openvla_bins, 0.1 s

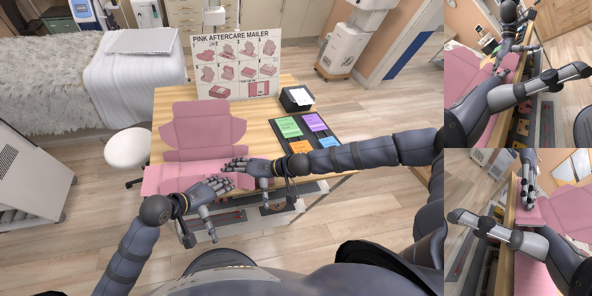R 108 125 699, -13 42 90, -98 -19 -5, 96, tips 123 5 34, 27 149 89, 5 160 93, -18 148 94, -39 123 84. L -40 197 603, 15 54 83, -74 61 -27, 96, tips 122 -1 31, 27 -144 97, 5 -153 101, -11 -147 95, -35 -124 85. Base. Head -8 54. Camera 1482, 0 -59 -81

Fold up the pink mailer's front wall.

128 128 128 128 128 128 255 128 128 128 128 128 128 128 128 128 128 128 128 128 128 128 128 128 128 128 128 128 255 128 128 128 128 128 128 128 128 128 127 126 126 127 126 125 128 128 128 128 128
